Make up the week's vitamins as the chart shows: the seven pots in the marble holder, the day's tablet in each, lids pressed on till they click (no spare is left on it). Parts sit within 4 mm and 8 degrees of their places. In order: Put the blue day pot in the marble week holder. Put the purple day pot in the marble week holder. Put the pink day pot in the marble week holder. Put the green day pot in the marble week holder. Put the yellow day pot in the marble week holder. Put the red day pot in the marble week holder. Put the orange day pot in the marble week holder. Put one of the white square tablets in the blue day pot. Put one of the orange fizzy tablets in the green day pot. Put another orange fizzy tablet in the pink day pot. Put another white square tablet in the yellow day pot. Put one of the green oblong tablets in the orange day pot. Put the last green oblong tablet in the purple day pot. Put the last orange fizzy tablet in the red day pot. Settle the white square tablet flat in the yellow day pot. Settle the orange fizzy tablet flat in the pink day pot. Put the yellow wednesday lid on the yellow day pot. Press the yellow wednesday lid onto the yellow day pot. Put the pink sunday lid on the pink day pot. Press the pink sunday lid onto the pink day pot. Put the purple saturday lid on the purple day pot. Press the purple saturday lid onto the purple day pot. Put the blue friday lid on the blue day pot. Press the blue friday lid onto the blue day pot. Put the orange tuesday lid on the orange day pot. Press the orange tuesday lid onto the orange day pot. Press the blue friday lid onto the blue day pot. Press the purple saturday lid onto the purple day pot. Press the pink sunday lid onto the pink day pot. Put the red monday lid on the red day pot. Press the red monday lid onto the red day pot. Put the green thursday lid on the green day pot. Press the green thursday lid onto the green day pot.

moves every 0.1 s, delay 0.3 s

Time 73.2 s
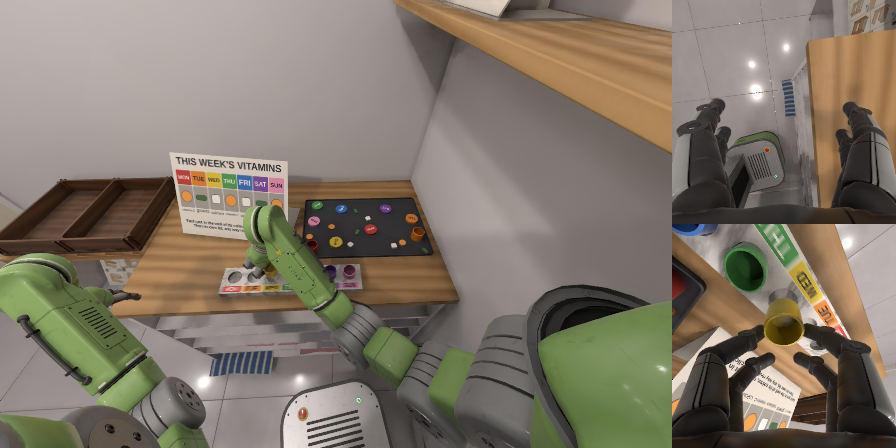C549 R446653338472594520442500419036t518474647i518526647m482520645r482480645e513631280 L360648291472596503510500599126t518574647i518426647m482426647r482574647e432621246

R501516499t500507498i500490497m500496499r500504499
R502511499
R502505499t500506499i500491498m500499500r500501500
Rt500505499i500493499m500502501r500498501
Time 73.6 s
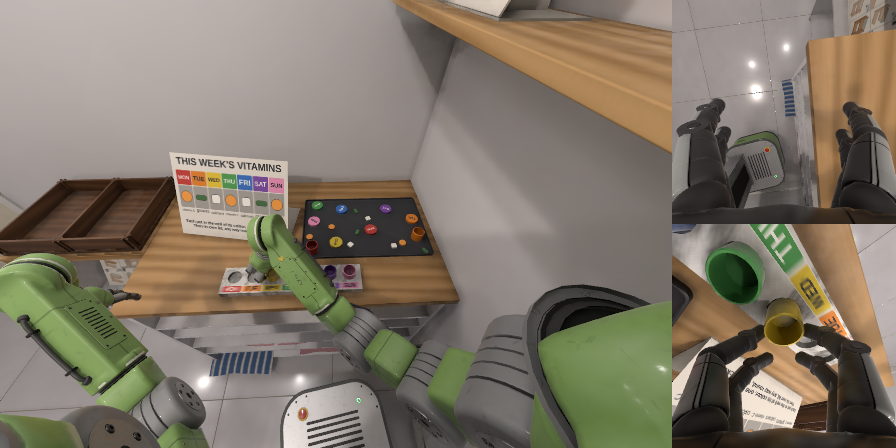C549 R445661338473594520442500419036t518475647i518526647m482520645r482479645e514634279 L360648291472596503510500599126t518574647i518426647m482426647r482574647e432621246

Rt500504499i500494499m500503501r500497501
R501501499t500503499i500495499m500503501r500497501
Ri500496499m500503500r500497500
Rr500497500
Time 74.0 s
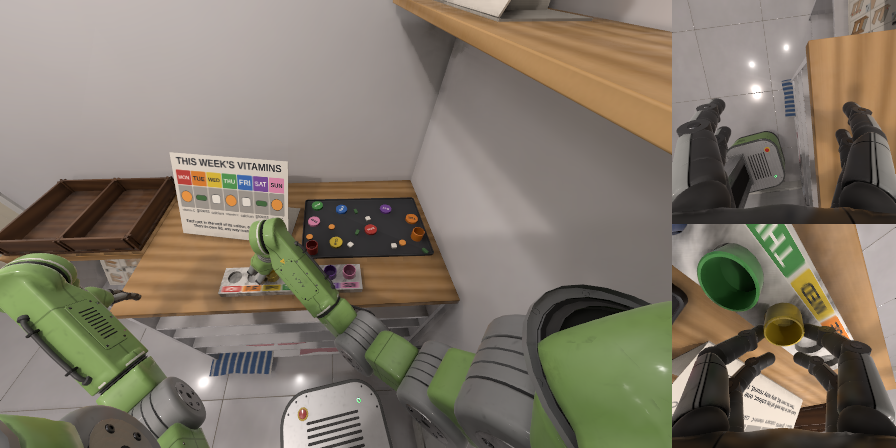C549 R445663338472594520442500419036t518475647i518526647m482519645r482481645e515635278 L360648291472596503510500599126t518574647i518426647m482426647r482574647e432621246

Rt500503499m500501500r500499500
Rt500501500i500499500m500499500r500501500
Rt500499500i500501500m500499500r500501500
R502500499t500499500m500501500r500499500
Rt500498500i500502500m500502500r500498500
Rt500498500i500503500m500503500r500497500
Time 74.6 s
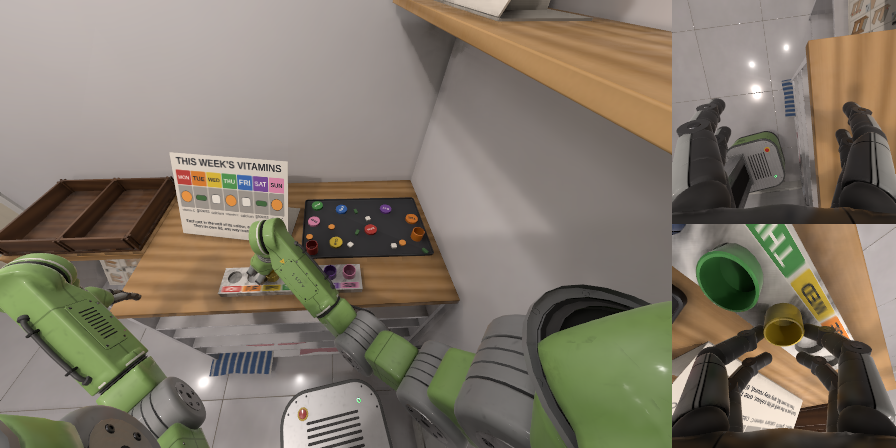C549 R445663338472594520442500419037t518474647i518527647m482522646r482477646e515635278 L360648291472596503510500599126t518574647i518426647m482426647r482574647e432621246

Rt500495500i500506500m500508500r500493500
Rt500493500i500507500m500511501r500490501
Ri500505500r500491501
hold
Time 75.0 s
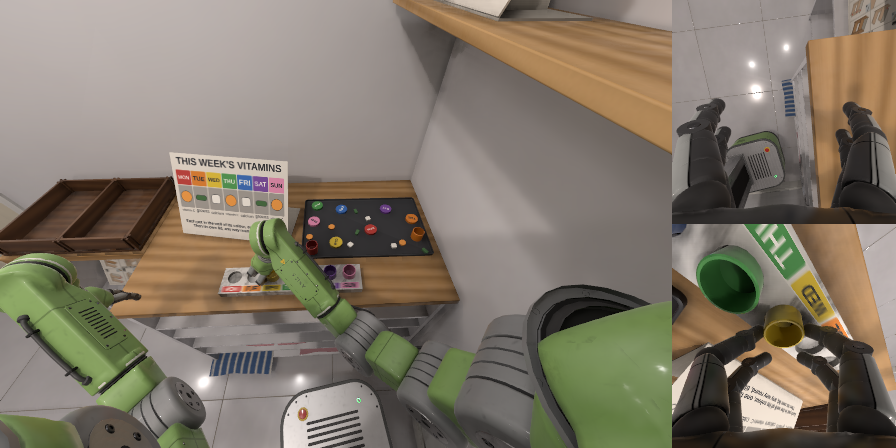C549 R445664338472594520442500419041t518472647i518529647m482523646r482476646e515635278 L360648291472596503510500599126t518574647i518426647m482426647r482574647e432621246

Rr500497500
hold
R501498499m500501500
R501489499
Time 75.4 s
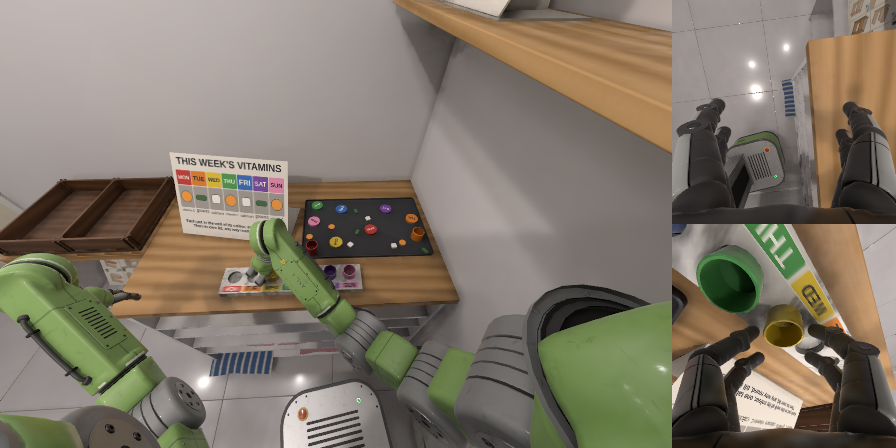C549 R445664338472594520442500419054t518465647i518535647m482534647r482466647e515635278 L360648291472596503510500599126t518574647i518426647m482426647r482574647e432621246

R502478500
R506467504
R513465509
R525475519
R535490527
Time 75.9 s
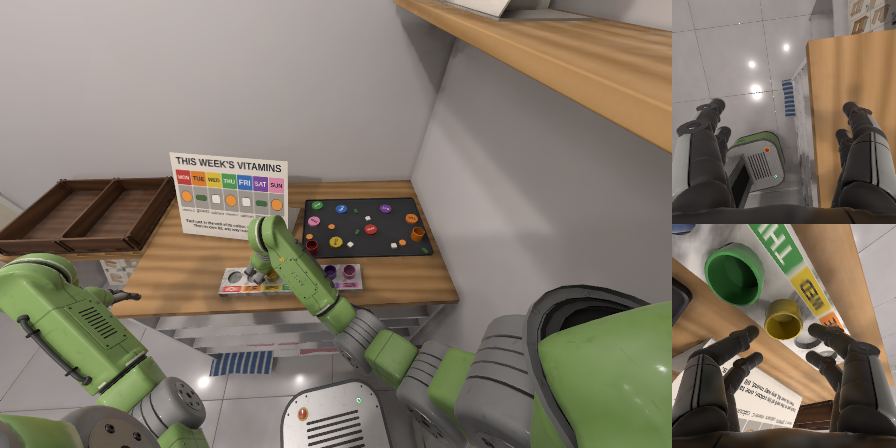C549 R445659338472594520442500419054t518465647i518535647m482535647r482465647e514634279 L360648291472596503510500599126t518574647i518426647m482426647r482574647e432621246

R541498532
R542500532
R540503531
R537506529
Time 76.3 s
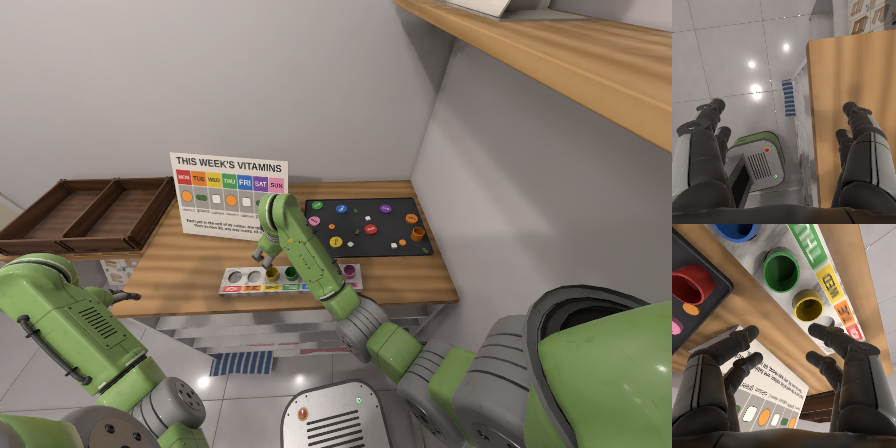C549 R455649346472594520442500419054t518465647i518535647m482535647r482465647e516630284 L360648291472596503510500599126t518574647i518426647m482426647r482574647e432621246

R531507523
R524507517
R514504510
R506501504
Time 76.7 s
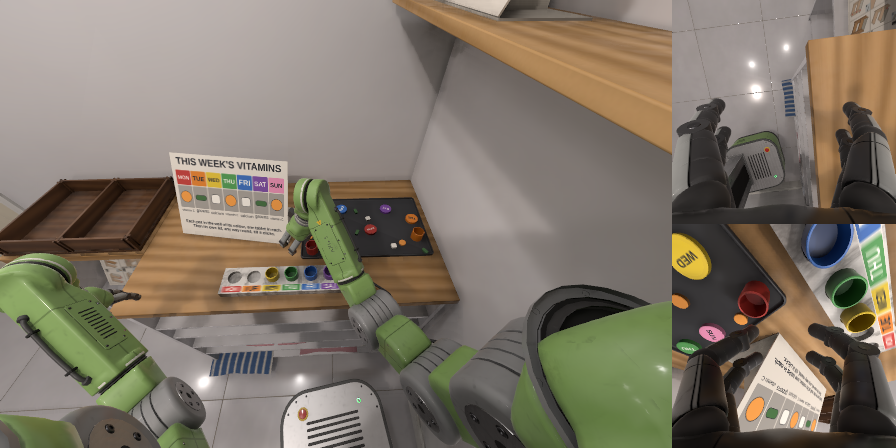C549 R469650358472594520442500418054t518465647i518535647m482535647r482465647e523630289 L360648291472596503510500599126t518574647i518426647m482426647r482574647e431621245

hold
hold
R500510501
R500520504
